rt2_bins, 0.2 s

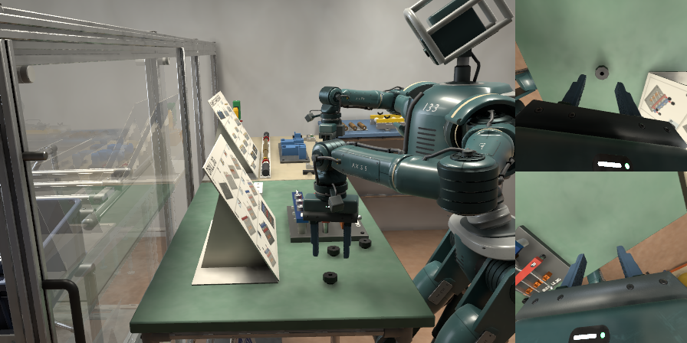R 301 -399 135, 0 -1 -100, -42 -91 1, 56. L 382 255 75, -1 0 -100, 97 -23 -1, 54. Base. Camera 505 1224 493, 3 -97 -24, -100 -2 -4

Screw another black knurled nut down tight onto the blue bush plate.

0 128 128 128 128 128 128 124 128 129 123 128 128 132 131 128 128 128
